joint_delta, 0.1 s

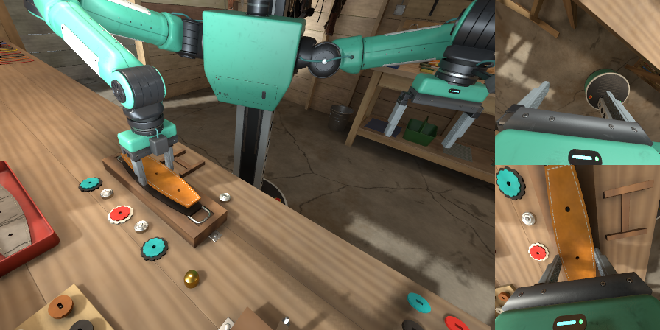R joints 108 26 -115 99 -76 72 0, 579 -92 68, 0 -1 -100, -92 39 0, 64. L joints 6 106 8 118 110 -94 29, 414 474 216, 0 0 -100, 0 -100 0, 110. Torso joints 570. Base. Camera 938 207 430, -78 -16 -60, -27 96 8

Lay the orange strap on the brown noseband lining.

R496499498500497497501494 B500500500
